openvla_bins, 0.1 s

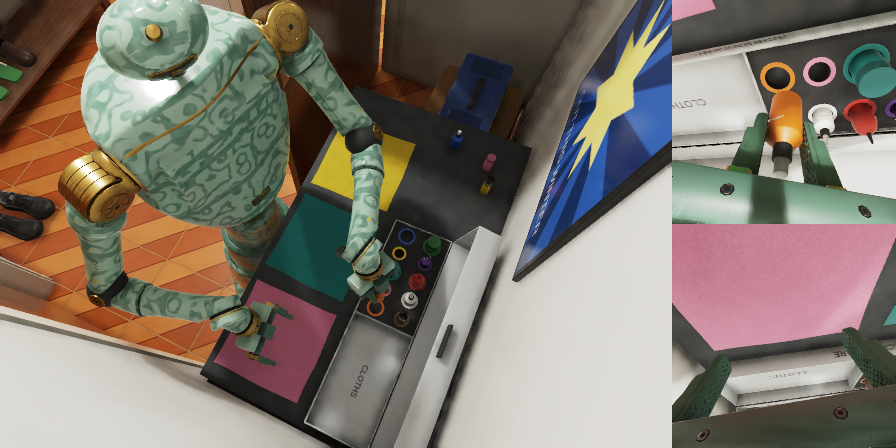R -144 291 1191, 48 46 74, 33 -88 33, 110. L 109 175 1182, 25 57 78, 76 -62 21, 31. Base. Camera 1299, -5 -36 -93

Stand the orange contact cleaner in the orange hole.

128 128 128 128 128 128 255 128 134 134 128 128 128 63 128 128 128
